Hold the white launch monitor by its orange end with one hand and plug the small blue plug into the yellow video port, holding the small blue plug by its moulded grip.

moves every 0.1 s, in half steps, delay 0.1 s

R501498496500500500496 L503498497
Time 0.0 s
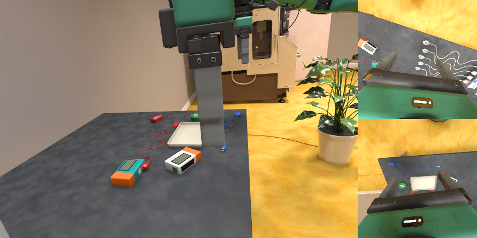C521 R551528441500600499486499401110e635485478 L508525311501600500486500401110e555484232

R493506491501512498500
R480520481500530496496 L501498498
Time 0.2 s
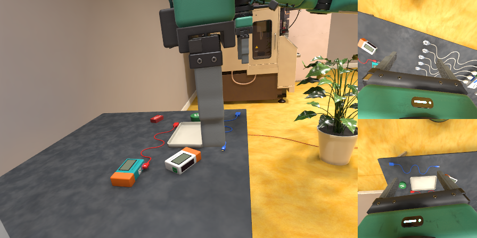C521 R550528440501600499483499402106e634485478 L509525311501600500486500401110e555484232

R461538467497554492500
R447552455496574490496
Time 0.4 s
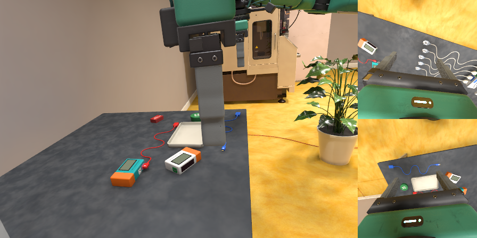C521 R546532437503600498465499406102e628485476 L508525311501600500487500401110e555484232

R437560447494586489500e422506464
R434562443491590490496e425508461
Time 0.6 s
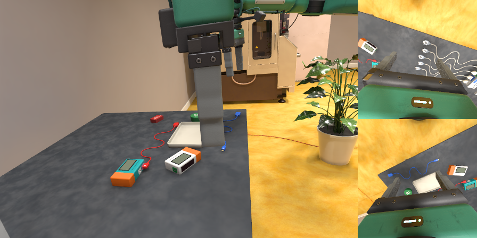C521 R539539432507600494437500422098e620486472 L508526311501600500487500401110e555484232

R434562443488590493500 L503498497
R434562445487590495495
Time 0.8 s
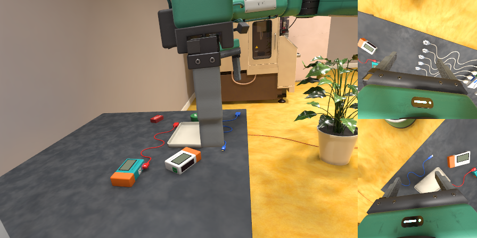C521 R532546426508599488415500448094e613488468 L508526311501600500486500401110e555484232

R432562444486590497500
R430564444486590498496
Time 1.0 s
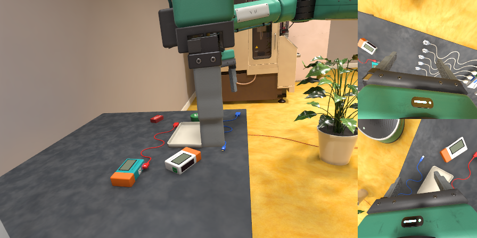C521 R525553420505598481402501479089e608491465 L508525311501600500486500401110e555484232

R429564446486590503500e456526469
R428564447485590505500
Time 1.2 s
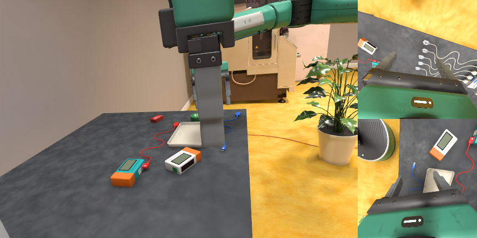C521 R517560414498597476401501512085e603494462 L508526311501600500487500401110e555484232

R435560452487584506500
R447554459491572507500
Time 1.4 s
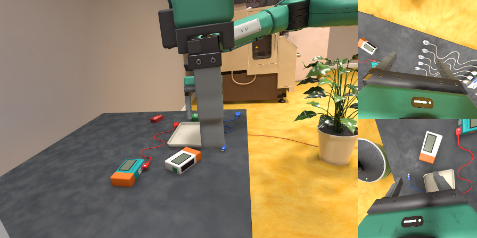C521 R509567409489596473410501543085e600497459 L508525311501600500487500401110e555484232

R461542469493554508500
R472530478495534507500
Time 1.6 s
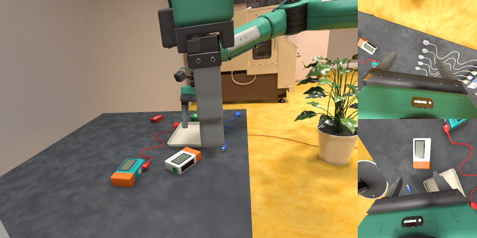C521 R505572406481595474421501561085e598499457 L508525311501600500487500401110e555484232

R484520485499516504500
R494508493
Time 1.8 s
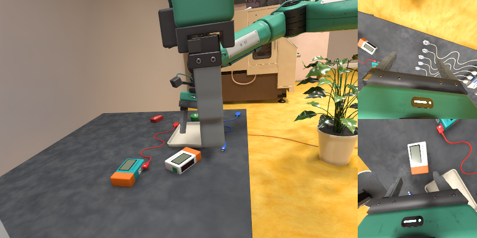C521 R503575404478594474425501566085e596500456 L508525311501600500487500401110e555484232

R499500497
R501498498499500502500
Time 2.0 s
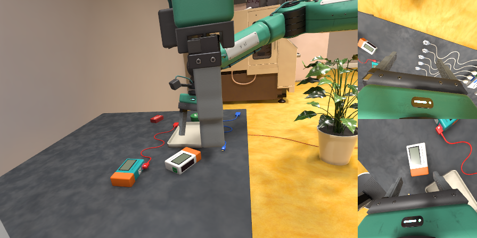C521 R502575404478594475425500566085e596500456 L508526311501600500486500401110e555484232

hold
hold
